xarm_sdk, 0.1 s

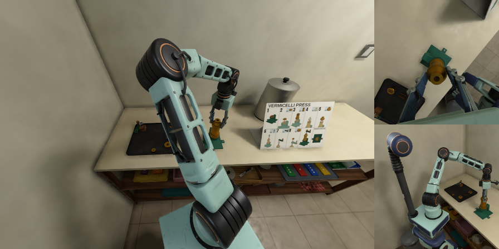R 418 -256 992, 1 0 -100, -87 -49 -1, 58. Base. Head -22 45. Camera -5 104 1498, 66 -27 -71, -38 -93 0
arm.set_servo_cartesian([418.0, -256.1, 991.6, -179.7, -0.3, -60.5])
arm.set_gripper_position(358)
base.move(0.0, 0.0, 0.0)
head.move(-22.0, 44.9)

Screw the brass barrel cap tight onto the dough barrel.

arm.set_servo_cartesian([418.2, -255.8, 991.1, -179.4, -0.2, -60.4])
arm.set_gripper_position(420)
